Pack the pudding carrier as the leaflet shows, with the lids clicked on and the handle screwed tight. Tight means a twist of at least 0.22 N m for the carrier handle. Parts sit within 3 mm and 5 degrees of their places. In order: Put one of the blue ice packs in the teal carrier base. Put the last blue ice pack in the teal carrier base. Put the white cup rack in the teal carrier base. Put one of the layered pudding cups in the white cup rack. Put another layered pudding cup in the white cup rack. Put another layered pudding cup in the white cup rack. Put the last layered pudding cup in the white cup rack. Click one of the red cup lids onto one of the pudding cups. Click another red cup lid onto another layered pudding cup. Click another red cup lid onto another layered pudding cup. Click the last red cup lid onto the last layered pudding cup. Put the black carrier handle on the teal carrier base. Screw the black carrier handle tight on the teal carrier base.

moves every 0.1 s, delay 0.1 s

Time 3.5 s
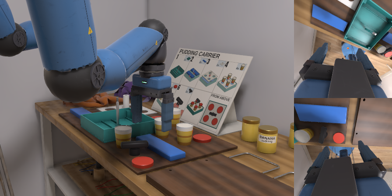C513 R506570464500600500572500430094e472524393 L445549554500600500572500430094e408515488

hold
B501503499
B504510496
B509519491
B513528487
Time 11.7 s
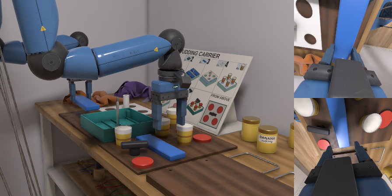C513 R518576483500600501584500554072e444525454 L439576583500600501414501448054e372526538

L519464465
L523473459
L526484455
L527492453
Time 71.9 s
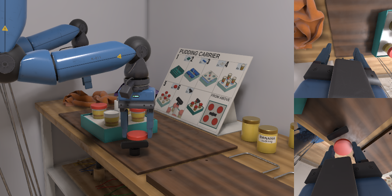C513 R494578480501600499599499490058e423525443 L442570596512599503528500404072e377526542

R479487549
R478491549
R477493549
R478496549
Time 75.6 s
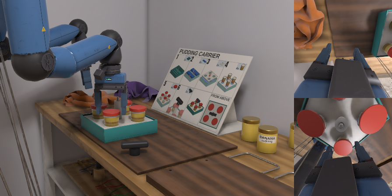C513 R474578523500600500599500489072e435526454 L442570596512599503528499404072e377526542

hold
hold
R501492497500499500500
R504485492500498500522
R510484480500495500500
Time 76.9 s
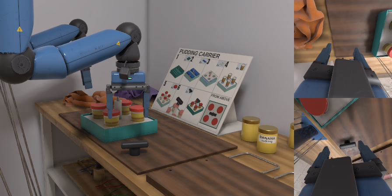C513 R491573490499600500599500516094e426526444 L442570596512599503528499404072e377526542

R508515485500497500500
R504513493
R501509498499499499500
hold
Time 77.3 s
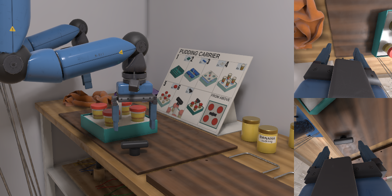C513 R494579484499600500598501521094e425526445 L443570596512599503528499404072e377526542

hold
hold
R500508500500501500500
R501516500500502500500
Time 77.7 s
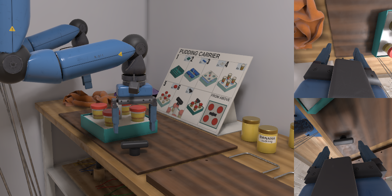C513 R494580484500600500598500521094e425526444 L442570596512599503528499404072e377526542

R501521500
R500522500
R500516500
R500509501501501499476
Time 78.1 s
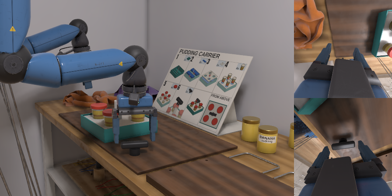C513 R494589484499600499598501519094e425526445 L443570596512599503528499404072e377526542

R500504501
R499502500500500500500
hold
hold
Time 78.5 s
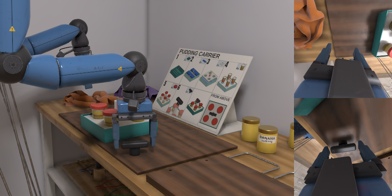C513 R494591485500600500598500519081e425526444 L442570596512599503528499404072e377526542

hold
hold
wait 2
R500489500
R500477501
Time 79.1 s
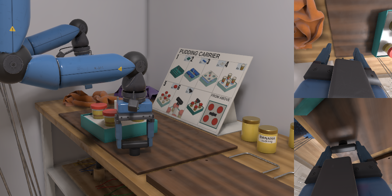C513 R494591485500600500598500519079e425526444 L442570596512599503528499404072e377526542

R498465505500502500500
R496457511500504500500
R495456520500506500500
R493460528500509501500
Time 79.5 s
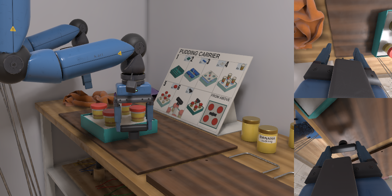C513 R493574488501600500599499514079e427526445 L442570596512599503528500404072e377526542

R490468535500511501500
R489475541500513501500
R488481545501515500500
R487487548503516499500
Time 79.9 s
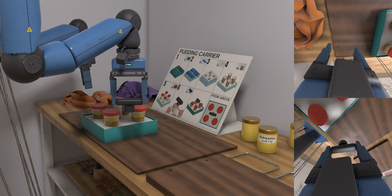C513 R488561504501600500600499496079e435526451 L443570596512599503528500404072e377526542

R487492549503516499500
R486496549501516501500
R487499546500515502500
R488500542499513502500
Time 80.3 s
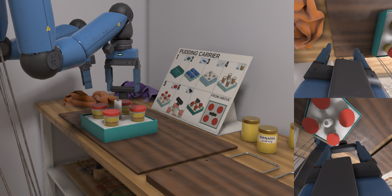C513 R482558525502600501596499472079e441525463 L442570596512599503528500404072e377526542

R490500534499511501500
R492500526500508500500
R495501516501505500500
R497501508500503501500
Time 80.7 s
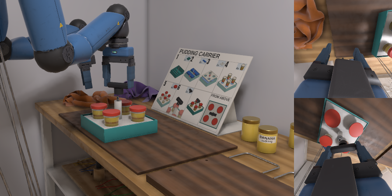C513 R479558539501600500591499458079e444523471 L443570596512599503528499404072e377526542

R499500503
hold
hold
R500505501501500499500
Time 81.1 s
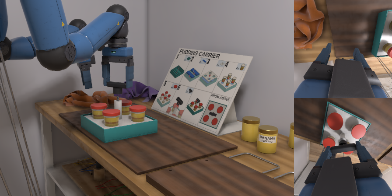C513 R478558540500600500590500456079e444522472 L442570596512599503528500404072e377526542

R499510501
R499510500
R500508500
R500507500
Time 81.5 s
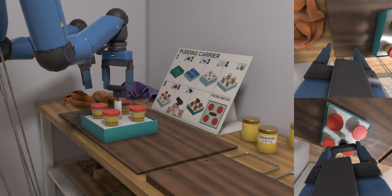C513 R478562541501600501590500456079e444523471 L442570596512599503528499404072e377526542

R500505500500504500500
R500503500500523500500
R500502500501542500500
R500502500501551500500
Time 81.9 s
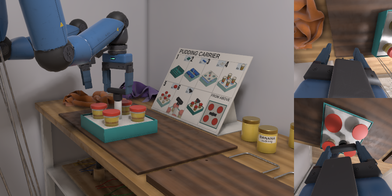C513 R478564541500600500577500436079e444523471 L442570596512599503528500404072e377526542

R500502500500553500500
R499502501501553500500
R499502501501549500500
R499502501500531500500
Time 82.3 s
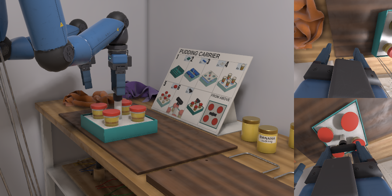C513 R478564540500600500508500400079e444523471 L443570596512599503528500404072e377526542

hold
hold
hold
R499502502500500500515
hold
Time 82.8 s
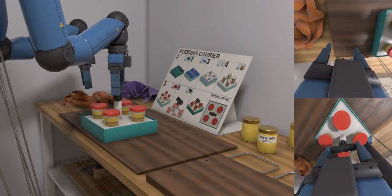C513 R478564540500600500490500400079e444523471 L443570596512599503528500404072e377526542

hold
hold
hold
hold
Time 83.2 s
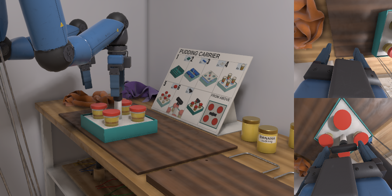C513 R478565541500600500490500400094e443523471 L442570596512599503528499404072e377526542

R500499499501513500500
R500499499501534500500
R500500499500548500500
R500500500500553500500
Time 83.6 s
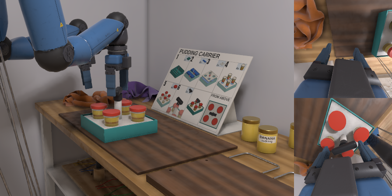C513 R478564541500600500448500414094e443523471 L442570596512599503528500404072e377526542

R499499511500539500486
R498498530500513500500
R505497540500497500500
R518498537500492500500
